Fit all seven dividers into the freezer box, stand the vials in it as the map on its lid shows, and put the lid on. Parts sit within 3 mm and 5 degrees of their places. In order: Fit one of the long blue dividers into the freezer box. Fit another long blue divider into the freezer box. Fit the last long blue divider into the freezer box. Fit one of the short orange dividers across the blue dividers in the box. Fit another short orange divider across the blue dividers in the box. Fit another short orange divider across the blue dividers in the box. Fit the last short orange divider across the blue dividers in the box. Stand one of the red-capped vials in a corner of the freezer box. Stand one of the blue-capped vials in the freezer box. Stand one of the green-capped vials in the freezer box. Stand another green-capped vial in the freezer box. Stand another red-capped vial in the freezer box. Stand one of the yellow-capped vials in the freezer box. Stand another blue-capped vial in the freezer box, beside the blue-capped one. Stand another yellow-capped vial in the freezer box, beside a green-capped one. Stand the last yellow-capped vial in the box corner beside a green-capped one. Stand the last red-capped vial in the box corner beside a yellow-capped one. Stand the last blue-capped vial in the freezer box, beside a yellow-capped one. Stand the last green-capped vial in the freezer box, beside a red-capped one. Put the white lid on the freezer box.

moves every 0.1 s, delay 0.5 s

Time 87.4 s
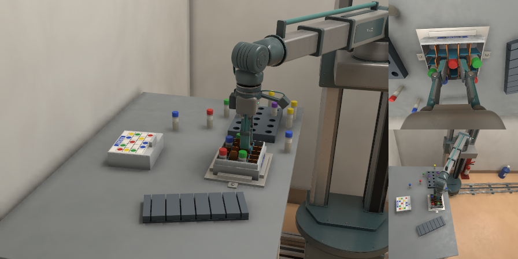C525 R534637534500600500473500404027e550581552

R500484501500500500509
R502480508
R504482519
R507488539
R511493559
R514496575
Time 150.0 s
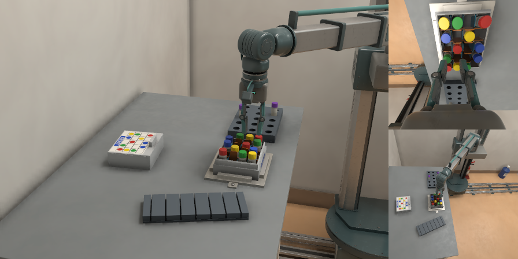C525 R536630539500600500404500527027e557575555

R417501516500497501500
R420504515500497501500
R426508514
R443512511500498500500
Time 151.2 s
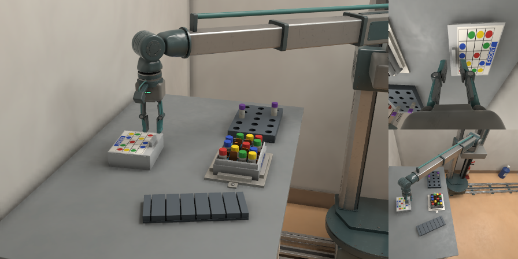C525 R470634550501600500402501520027e492578561

hold
R500500499
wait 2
R500506500
R500513500
R500518500
R500519500
R500517500
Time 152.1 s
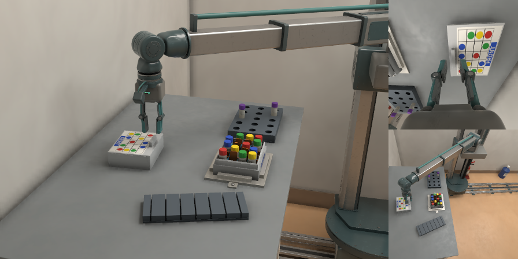C525 R470634549501600500402501520027e492578561

R500514500
R500509500
hold
hold
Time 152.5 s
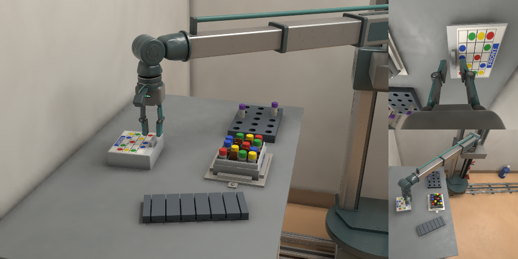C525 R470637549501600500402501520027e492581561

R500500500500500500473
hold
hold
hold
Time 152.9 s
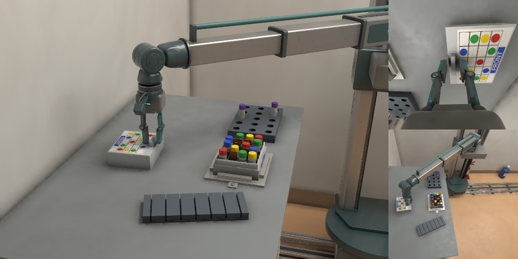C525 R470642549501600500402501520027e492586561

hold
hold
hold
hold
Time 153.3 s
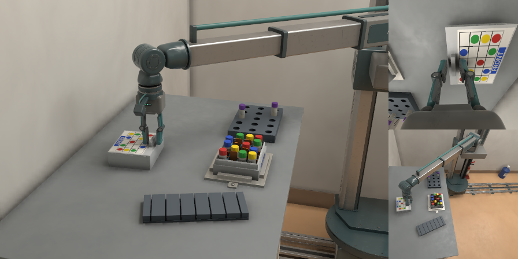C525 R470643549501600500402501520024e492586561

R500492500
R501482500
R502464500500503501500
R504452499500507501500
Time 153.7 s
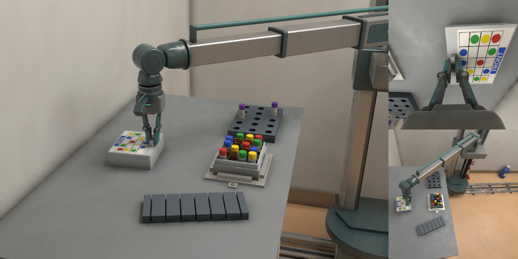C525 R470643549501600500402501520008e492586561

R510453498500518501500
R516463496500530500500
R521476495500539500500
R522484494500542500500
R523490494500543500500
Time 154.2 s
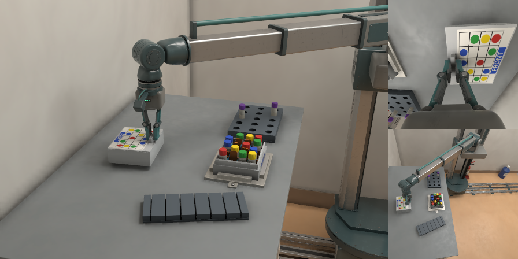C525 R470638549501600500402501520008e492582561

R523494494500543500500
R523497494500544499500
R523498494500544500500
R523499494500544500500
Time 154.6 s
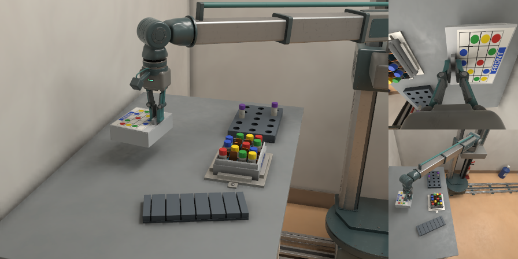C525 R474625548500600500411500547008e496570560

R523500494500543500500
R523500494500543500500
R523500495500544500500
R523499494500544500500
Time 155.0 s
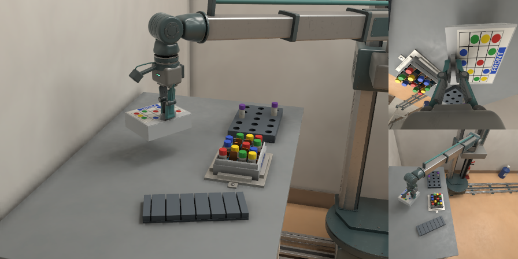C525 R482622547500600500444500583008e504567559

R523499494500544500500
R523500494500544500500
R523500494500544500500
R523500495500544500500
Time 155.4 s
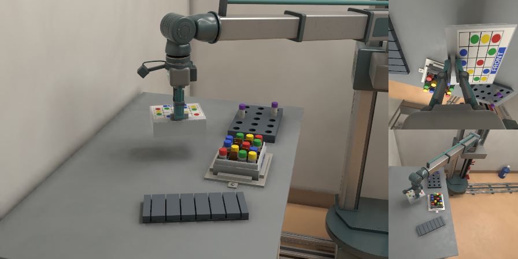C525 R490622545500600500491500600008e511567558

R523499494500543500500
R523500494500543500500
R523500494500544500500
R523500494500544500500
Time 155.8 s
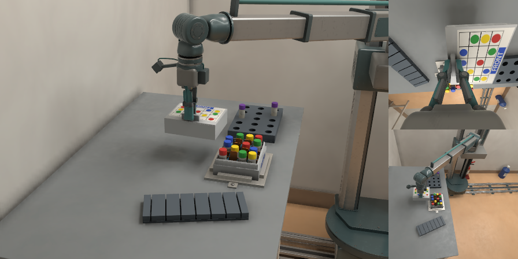C525 R497622543500600500540500592008e519567556

R523499495500544500500
R523499494500544499500
R523499494500543499500
R520500494500539500500
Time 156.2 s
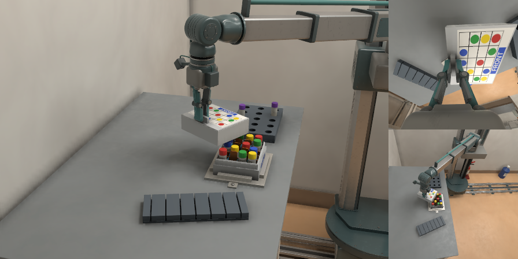C525 R505622541499600500579501562008e526567555

R517500496500533500500
R511500498500522500500
hold
hold
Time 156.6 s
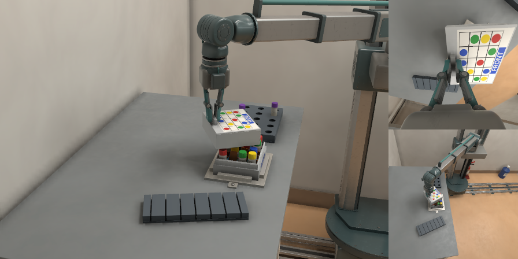C525 R513622540499600500599501516008e533567554

hold
hold
R500505500
R500511500
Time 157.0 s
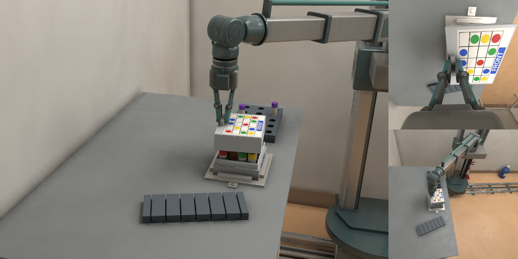C525 R519622538500600500597501476008e539567553

R500515500
R500516500
R500515500
R500515500
R500513500
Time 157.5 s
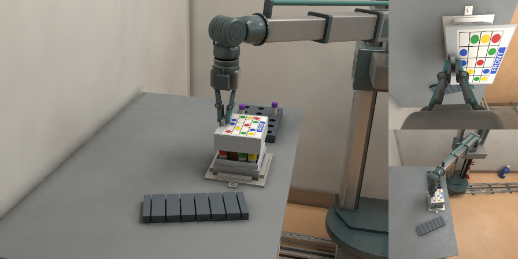C525 R519622538500600500596500473008e539568553

R500511500500500500514
hold
hold
hold
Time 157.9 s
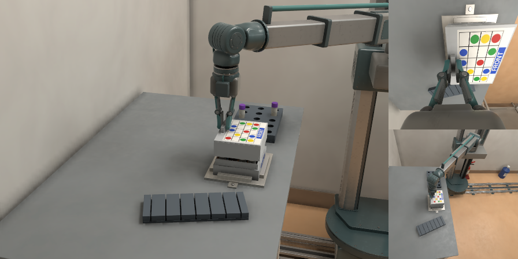C525 R519627538500600500596500473008e539572553

hold
hold
hold
hold
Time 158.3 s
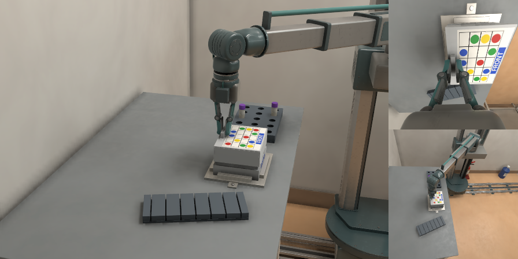C525 R519631538500600500596500473015e539576553

R500490500
R501480499
R506471498
R513471495
R526484492
R535502488
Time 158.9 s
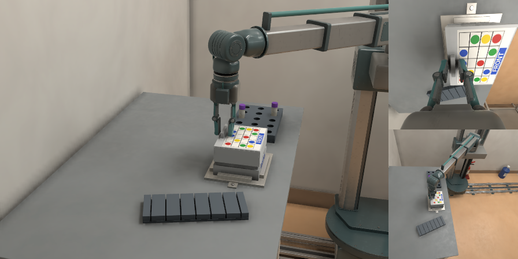C525 R519631538500600500596500473023e539576553

R531518490
R519525494
R507526497
R502522499
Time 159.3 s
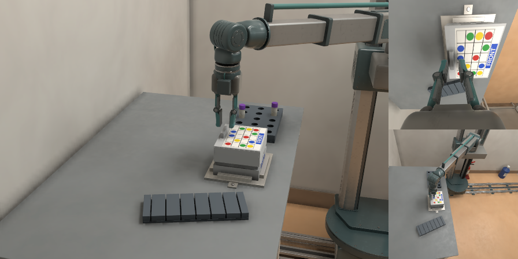C525 R520623538500600500596500473022e541569552

R500517499
R500514500
R500514500
R500515500
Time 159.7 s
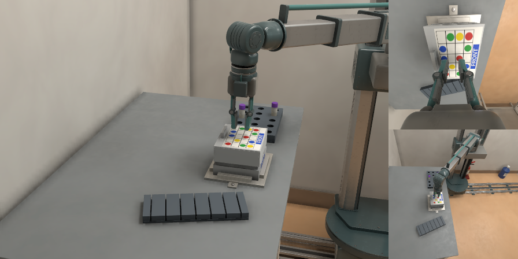C525 R530626535500600501596501473022e550571550

R500513500
hold
hold
R499501500
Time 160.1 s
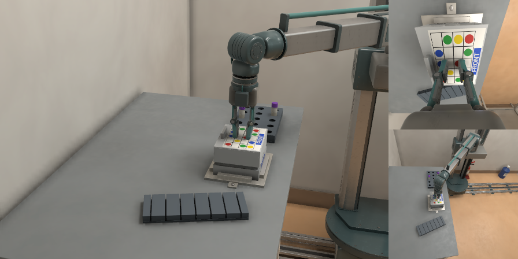C525 R531632535500600500596500473022e550577550

R499493500500500500540
R499476500500500500540
R500458500500500500540
R501445501500500500540
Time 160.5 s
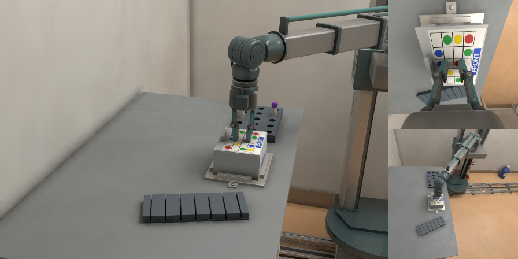C525 R531634535499600500596501473023e550579550

R500443500500500500540
R500454500500500500540
R500467500500500500534
R500482500
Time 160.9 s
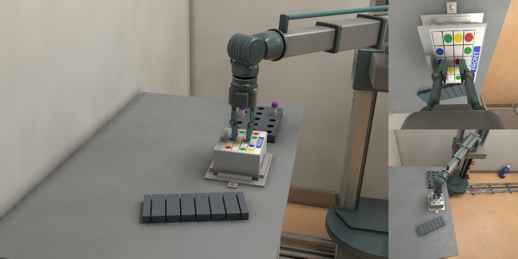C525 R531630534500600500596500473030e550577550

hold
hold
hold
hold
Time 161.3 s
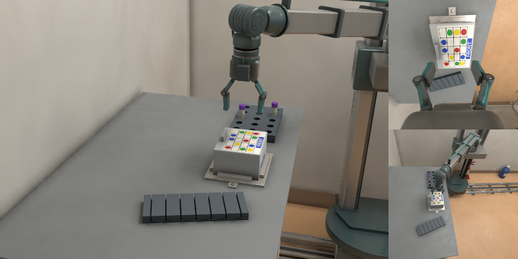C525 R531613535499600500596501473083e550561550

hold
hold
hold
hold
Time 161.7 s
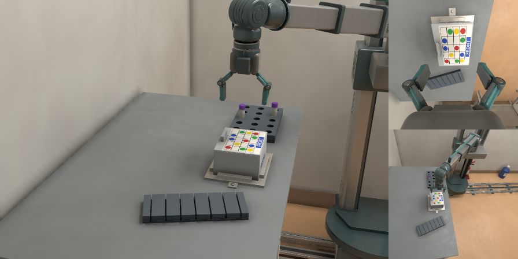C525 R531610535499600500596501473096e550557550

hold
hold
hold
hold
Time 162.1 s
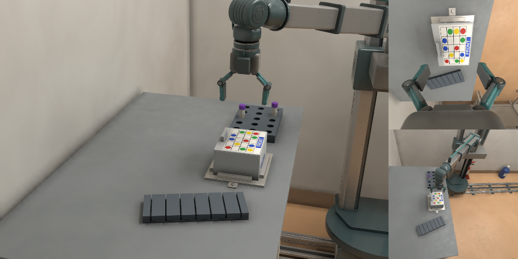C525 R531610535499600500596501473096e550557550

hold
hold
hold
hold
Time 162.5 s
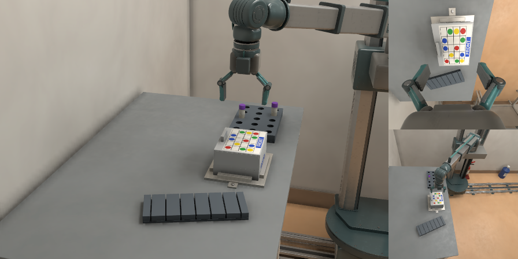C525 R531610535499600500596501473096e550557550

done
